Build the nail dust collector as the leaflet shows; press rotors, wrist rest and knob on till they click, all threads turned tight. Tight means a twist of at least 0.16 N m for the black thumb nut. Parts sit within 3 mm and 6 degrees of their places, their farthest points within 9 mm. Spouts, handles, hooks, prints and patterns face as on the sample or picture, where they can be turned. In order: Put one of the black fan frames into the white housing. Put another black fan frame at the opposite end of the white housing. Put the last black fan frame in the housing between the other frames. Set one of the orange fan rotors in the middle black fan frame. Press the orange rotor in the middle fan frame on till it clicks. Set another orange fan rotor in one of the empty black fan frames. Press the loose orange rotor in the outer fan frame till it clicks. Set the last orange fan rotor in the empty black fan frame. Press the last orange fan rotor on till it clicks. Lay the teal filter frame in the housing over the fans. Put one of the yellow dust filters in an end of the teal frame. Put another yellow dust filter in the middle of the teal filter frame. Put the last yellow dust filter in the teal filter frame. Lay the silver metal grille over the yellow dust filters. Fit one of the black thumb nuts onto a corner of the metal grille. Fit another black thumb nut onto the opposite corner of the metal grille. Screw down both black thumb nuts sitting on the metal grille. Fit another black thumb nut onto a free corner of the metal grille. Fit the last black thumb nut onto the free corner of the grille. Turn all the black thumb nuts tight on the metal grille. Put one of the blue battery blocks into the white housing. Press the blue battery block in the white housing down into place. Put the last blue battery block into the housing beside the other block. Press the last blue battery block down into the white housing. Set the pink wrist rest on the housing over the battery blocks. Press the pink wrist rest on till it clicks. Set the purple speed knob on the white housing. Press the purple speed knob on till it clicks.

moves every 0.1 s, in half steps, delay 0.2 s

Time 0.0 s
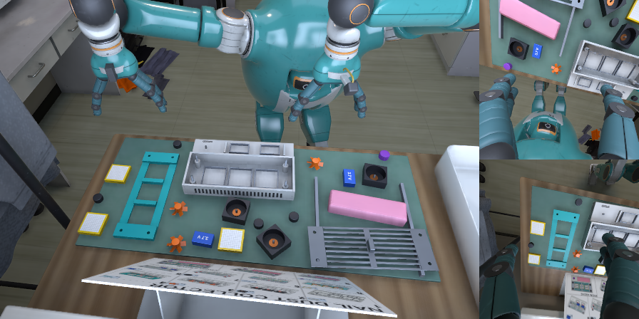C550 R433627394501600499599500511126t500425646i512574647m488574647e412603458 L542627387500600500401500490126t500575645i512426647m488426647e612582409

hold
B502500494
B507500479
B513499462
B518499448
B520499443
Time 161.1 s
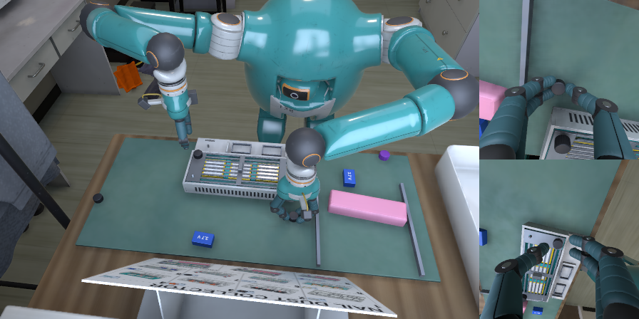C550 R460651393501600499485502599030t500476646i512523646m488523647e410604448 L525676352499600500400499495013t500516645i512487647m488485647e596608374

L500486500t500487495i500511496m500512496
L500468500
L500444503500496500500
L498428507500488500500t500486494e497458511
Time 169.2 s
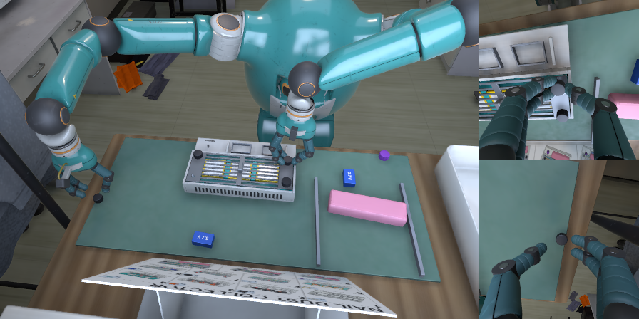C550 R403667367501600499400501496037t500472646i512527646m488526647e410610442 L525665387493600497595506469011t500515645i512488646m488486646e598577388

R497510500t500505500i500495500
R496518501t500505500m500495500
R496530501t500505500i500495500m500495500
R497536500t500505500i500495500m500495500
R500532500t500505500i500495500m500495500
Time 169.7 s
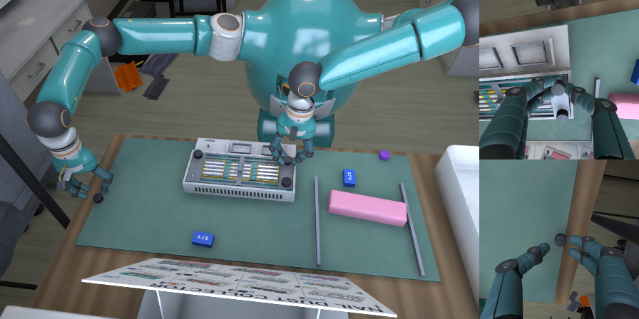C550 R403670368501600499400500496026t500478646i512522646m488521647e409611442 L525665387493600497595506469011t500515645i512488646m488486646e598577388

R500522500t500505500i500495500m500494500
R500510500t500505500i500495500m500494500
Rt500500499i500495500m500499500
Rt500503499i500498500m500497499
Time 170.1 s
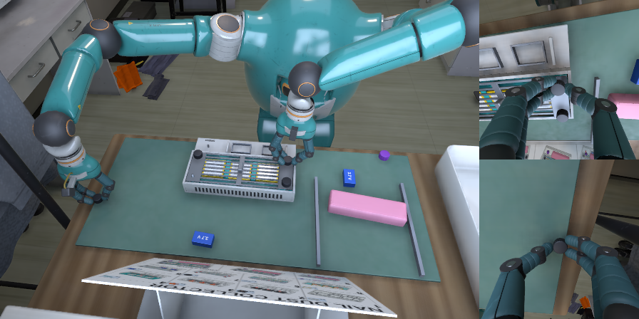C550 R403675368500600499400500496016t500483646i512516647m488516647e409612442 L525665387493600497595506469011t500515645i512488646m488486646e598577388

Rt500510496i500494497m500491496
Rt500517493i500490495m500487494
Rt500519492i500488495m500485494
hold
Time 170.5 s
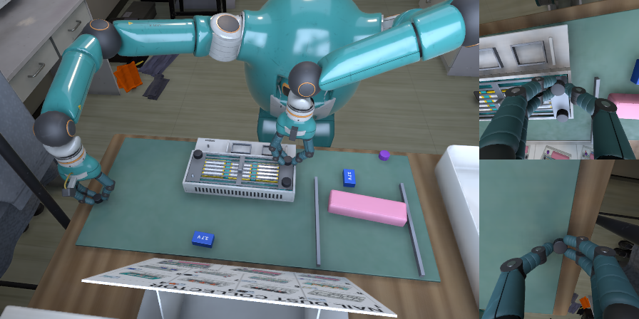C550 R403675368500600499400500496013t500484645i512514646m488514646e409612442 L525665387493600497595506469011t500515645i512488646m488486646e598577388

hold
R508488500500496500500t500517493
R518472502501488501500
R534466504501470501500
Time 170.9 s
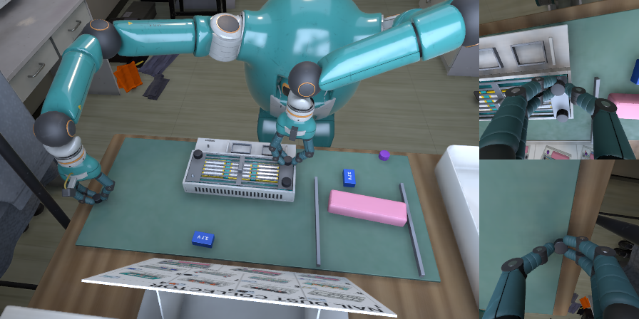C550 R403674368501600499400500495012t500485645i512514646m488515646e409612442 L525665387493600497595506469011t500515645i512488646m488486646e598577388

R552466507500450500500
R562470508500436500500
R566476510500432500500
R566478510500432500500
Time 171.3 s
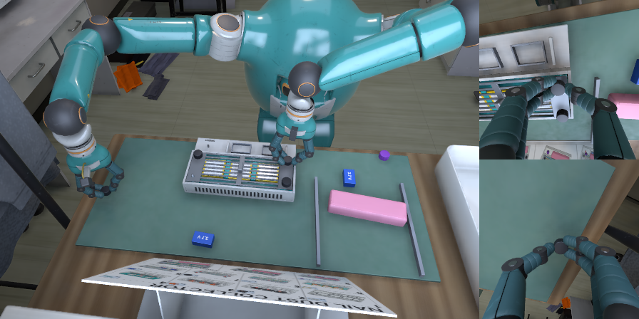C550 R414667369500600499408499461012t500485645i512514646m488515646e409610444 L525665387493600497595506469011t500515645i512488647m488486646e598577388

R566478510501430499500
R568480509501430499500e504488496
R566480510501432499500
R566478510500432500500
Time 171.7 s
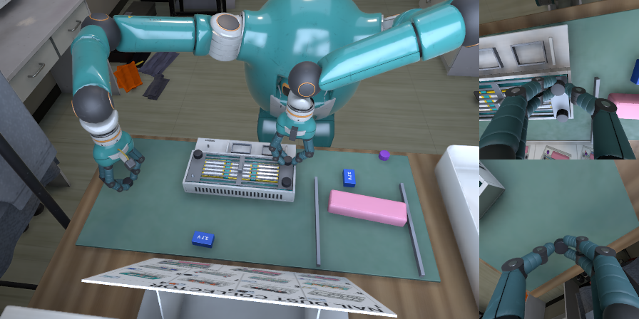C550 R429663372500600499440499420012t500485645i512514646m488515646e410608444 L525665387493600497595506469011t500515645i512488646m488486646e598577388

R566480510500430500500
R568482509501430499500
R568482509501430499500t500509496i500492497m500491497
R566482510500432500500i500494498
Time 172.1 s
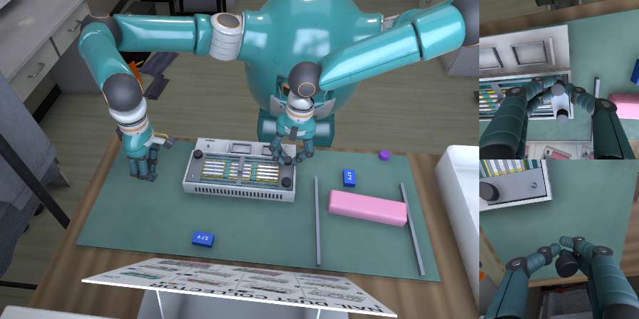C550 R444658374500600499490499401000t500497640i512506643m488505643e411607440 L525665387493600497595506469011t500515645i512488647m488486646e598577388

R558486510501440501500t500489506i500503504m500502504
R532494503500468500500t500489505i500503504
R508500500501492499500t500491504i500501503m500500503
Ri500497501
